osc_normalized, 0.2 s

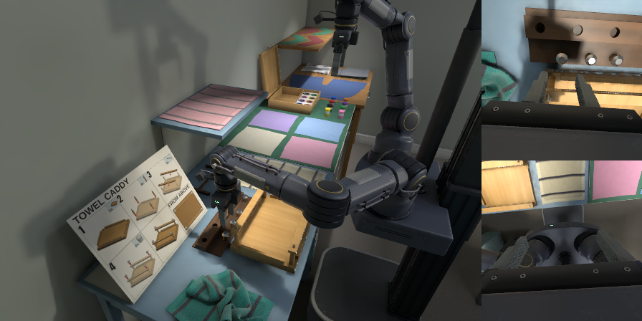R 309 -5 517, 0 0 -100, 0 -100 0, 110. L 527 409 113, 0 0 -100, -2 -100 0, 44. Base. Camera 188 1044 794, 35 -76 -54, -91 -42 0

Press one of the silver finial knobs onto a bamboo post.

[0.000, 0.000, 0.000, 0.000, 0.000, 0.000, -1.00, 0.040, 0.004, -0.088, -0.002, 0.006, 0.020, 0.20, 0.000, 0.000, 0.000]
